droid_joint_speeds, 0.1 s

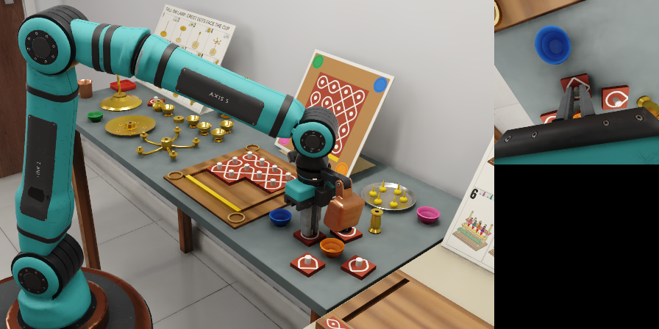R joints 44 8 103 0 69 40, 537 -452 26, 0 0 -100, 99 11 0, 11. Camera -83 -1249 703, 45 76 -46, 86 -51 0

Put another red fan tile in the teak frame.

[-0.01, -0.05, -0.08, 0.00, 0.13, 0.01, 1.00]
